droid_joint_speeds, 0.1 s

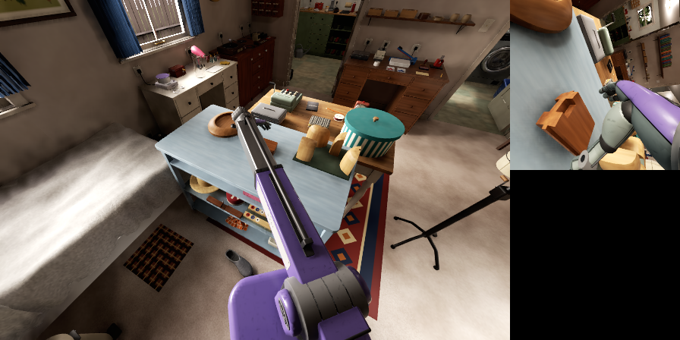R joints -5 90 275 -43 -76 35, 853 -55 94, -25 -39 -89, 84 -55 0, 93, tips 15 -23 116, 21 116 112, 4 117 116, -12 117 112, -29 113 90. Torso joints 626. Base. Head -12 49. Camera 34 156 754, 65 -13 -75, -20 -98 0

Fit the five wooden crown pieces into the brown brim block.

[0.03, -0.14, -0.020, -0.02, 0.12, 0.07, 0.00, 0.000, 0.000, 0.000, 0.000, 0.000, 0.000, 0.000, 0.000, 0.000, 0.000, 0.000, 0.000, 0.000, 0.000, 0.000, 0.000, 0.000, 0.000, 0.00, 0.00, 0.00]
